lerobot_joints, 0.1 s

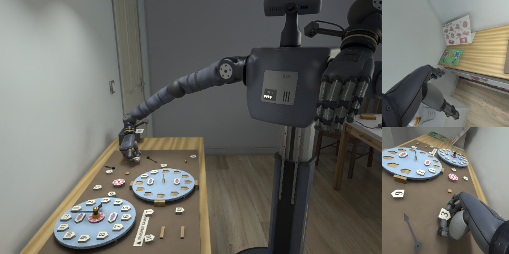R joints -1 73 -32 38 149 -71 -93, 291 -646 34, -13 26 -96, 89 45 0, 13, tips 18 27 106, 17 66 108, 6 44 64, -10 40 57, -21 40 52. L joints 89 64 -55 122 76 -98 52, 475 268 456, 0 0 -100, -100 0 0, 96, tips 15 12 123, 21 -106 124, 4 -106 125, -12 -107 122, -28 -104 102. Torso joints 808. Base. Camera 1042 403 607, -71 -64 -30, -66 75 -2
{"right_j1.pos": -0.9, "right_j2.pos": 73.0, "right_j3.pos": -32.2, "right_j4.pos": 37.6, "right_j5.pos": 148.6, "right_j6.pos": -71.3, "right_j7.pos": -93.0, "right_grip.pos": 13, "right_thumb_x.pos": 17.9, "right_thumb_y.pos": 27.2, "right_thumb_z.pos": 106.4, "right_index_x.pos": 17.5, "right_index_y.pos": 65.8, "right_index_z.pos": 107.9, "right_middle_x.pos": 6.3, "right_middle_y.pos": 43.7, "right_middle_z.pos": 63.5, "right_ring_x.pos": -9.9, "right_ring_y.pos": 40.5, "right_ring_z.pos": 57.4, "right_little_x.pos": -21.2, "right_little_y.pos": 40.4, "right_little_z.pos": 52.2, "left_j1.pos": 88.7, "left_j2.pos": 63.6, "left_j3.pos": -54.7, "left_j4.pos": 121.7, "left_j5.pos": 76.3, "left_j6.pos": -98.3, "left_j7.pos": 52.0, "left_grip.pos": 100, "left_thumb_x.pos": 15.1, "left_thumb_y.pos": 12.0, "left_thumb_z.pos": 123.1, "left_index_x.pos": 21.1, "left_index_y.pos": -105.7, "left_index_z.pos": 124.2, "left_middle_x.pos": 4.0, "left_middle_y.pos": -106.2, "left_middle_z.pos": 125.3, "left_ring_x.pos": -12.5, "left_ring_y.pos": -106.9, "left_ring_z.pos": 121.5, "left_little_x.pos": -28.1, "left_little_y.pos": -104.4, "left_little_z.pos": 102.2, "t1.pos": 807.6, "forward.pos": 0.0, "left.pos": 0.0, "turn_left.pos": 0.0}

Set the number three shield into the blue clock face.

{"right_j1.pos": 7.1, "right_j2.pos": 72.1, "right_j3.pos": -34.9, "right_j4.pos": 36.9, "right_j5.pos": 138.6, "right_j6.pos": -80.0, "right_j7.pos": -99.1, "right_grip.pos": 0, "right_thumb_x.pos": 16.9, "right_thumb_y.pos": 32.2, "right_thumb_z.pos": 104.4, "right_index_x.pos": 18.6, "right_index_y.pos": 58.9, "right_index_z.pos": 105.4, "right_middle_x.pos": 6.3, "right_middle_y.pos": 44.7, "right_middle_z.pos": 62.5, "right_ring_x.pos": -10.4, "right_ring_y.pos": 41.0, "right_ring_z.pos": 57.1, "right_little_x.pos": -21.2, "right_little_y.pos": 41.4, "right_little_z.pos": 51.2, "left_j1.pos": 88.6, "left_j2.pos": 63.6, "left_j3.pos": -54.7, "left_j4.pos": 121.7, "left_j5.pos": 76.3, "left_j6.pos": -98.3, "left_j7.pos": 51.9, "left_grip.pos": 100, "left_thumb_x.pos": 15.1, "left_thumb_y.pos": 12.0, "left_thumb_z.pos": 123.1, "left_index_x.pos": 21.1, "left_index_y.pos": -105.7, "left_index_z.pos": 124.2, "left_middle_x.pos": 4.0, "left_middle_y.pos": -106.2, "left_middle_z.pos": 125.3, "left_ring_x.pos": -12.5, "left_ring_y.pos": -106.9, "left_ring_z.pos": 121.5, "left_little_x.pos": -28.1, "left_little_y.pos": -104.4, "left_little_z.pos": 102.2, "t1.pos": 807.7, "forward.pos": 0.0, "left.pos": 0.0, "turn_left.pos": 0.0}
